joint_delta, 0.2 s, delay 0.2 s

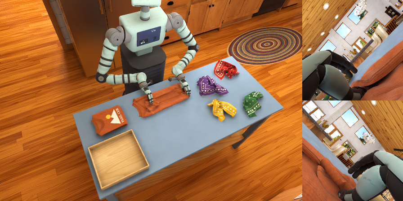R joints 21 39 -62 120 -20 -92 114, 435 -143 872, 66 -7 -75, 74 -6 67, 35, tips 13 16 104, 17 63 105, 3 63 105. L joints 21 38 -54 113 -22 -74 105, 480 140 868, 66 0 -75, -75 0 -66, 34, tips 13 -17 104, 18 -63 106, 3 -63 105. Torso joints 282. Base. Camera 1171 -533 2098, -50 27 -82, 44 90 3

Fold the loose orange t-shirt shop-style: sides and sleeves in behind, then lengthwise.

R507501508499510504493501t500500500i500501500m500501500 L508498505495508504494503t499504501i500500500m500499500 B500500500
